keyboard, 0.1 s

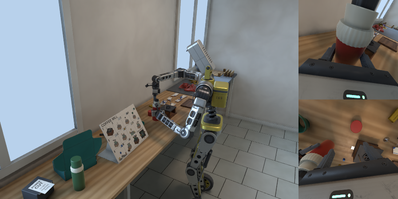R 63 824 1995, -3 100 0, 7 0 100, 89. L 75 879 1877, -13 21 97, 99 0 13, 68. Base. Camera 1010, 0 38 93, 100 -1 0

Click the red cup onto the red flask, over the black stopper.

R> a9 f20 w5 q1 L> x10
